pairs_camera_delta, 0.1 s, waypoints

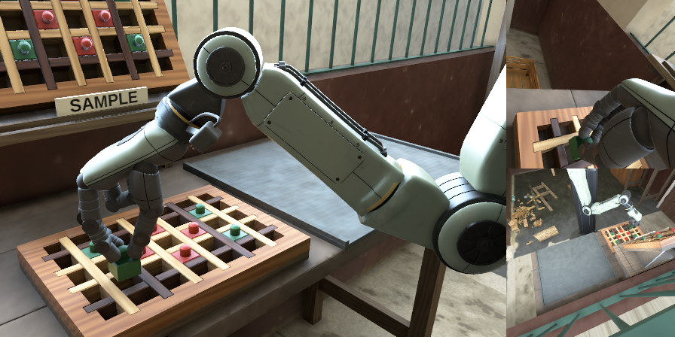R -161 96 559, -5 93 36, -100 -6 2, 6, tips 19 44 149, 31 67 150, 8 70 150, -14 51 68. Base. Camera 393, 3 -93 -37

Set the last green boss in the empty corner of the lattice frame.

position x=+0 y=+2 z=-1 rotation rx=-0.2 ry=-0.8 rz=-0.6 grip=-6 thumb thumb_x=-2 thumb_y=+6 thumb_z=-2 index index_x=-1 index_y=-2 index_z=-1 middle middle_x=+0 middle_y=-6 middle_z=-2 ring ring_x=+0 ring_y=-1 ring_z=+1 | base forward=+0 left=+0 turn_left=+0.0
